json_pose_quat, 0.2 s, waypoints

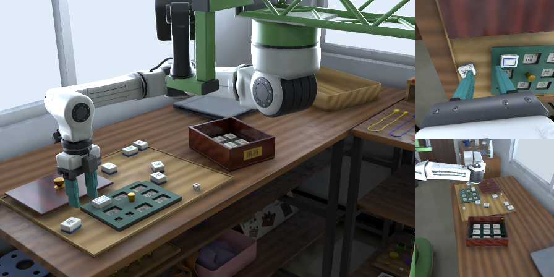R 709 272 71, 0 0 -100, 12 -99 0, 48. Base. Camera -253 926 675, 60 -70 -38, -76 -65 -1
{"arm": {"position": [0.709, 0.272, 0.071], "rotation": [0.001, -0.998, -0.058, 0.002], "gripper": 0.048}, "base": [0.000, 0.000, 0.000]}

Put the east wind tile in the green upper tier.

{"arm": {"position": [0.701, 0.312, 0.063], "rotation": [0.001, -0.995, -0.102, 0.002]}, "base": [0.000, 0.000, -0.001]}
